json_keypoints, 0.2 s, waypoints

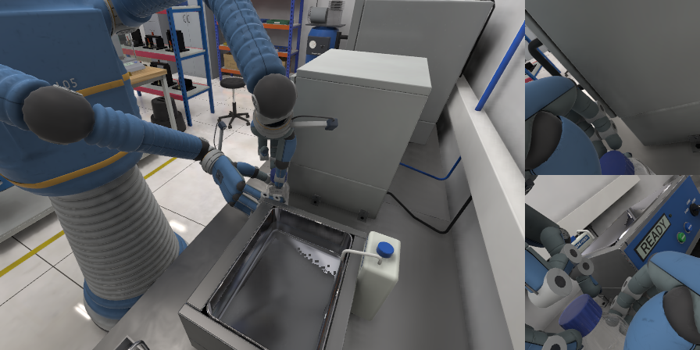R 733 218 75, 79 49 -36, 53 -85 0, 67, tips 26 27 198, 36 120 200, 7 120 199, -22 118 193. L 738 222 156, 0 -1 -100, 49 -87 1, 61, tips 27 -31 198, 41 -118 200, 11 -118 200, -19 -64 106. Camera 1001 -314 590, -41 69 -60, 85 52 1
{"right": {"points": [637.6, 158.8, 118.2, 709.8, 255.0, 75.3, 755.9, 180.9, 75.4], "thumb": [26.3, 26.7, 198.0], "index": [36.4, 119.6, 199.7], "middle": [7.1, 120.2, 199.4], "ring": [-21.9, 117.6, 193.4]}, "left": {"points": [737.4, 222.6, 276.1, 757.7, 186.4, 156.4, 717.8, 257.1, 155.8], "thumb": [26.5, -31.3, 198.1], "index": [41.5, -118.4, 199.9], "middle": [11.1, -118.4, 200.0], "ring": [-18.5, -64.3, 106.0]}}

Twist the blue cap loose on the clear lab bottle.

{"right": {"points": [637.9, 159.2, 118.2, 713.9, 249.2, 75.3, 752.2, 187.6, 75.3], "thumb": [27.0, 53.1, 193.9], "index": [36.9, 104.6, 196.5], "middle": [7.4, 112.2, 197.5], "ring": [-21.6, 114.7, 192.9]}, "left": {"points": [738.6, 222.7, 277.2, 740.6, 182.0, 157.2, 735.6, 263.2, 157.2], "thumb": [26.4, -30.7, 198.0], "index": [41.5, -118.3, 199.9], "middle": [11.1, -118.3, 200.0], "ring": [-18.6, -64.4, 105.7]}}
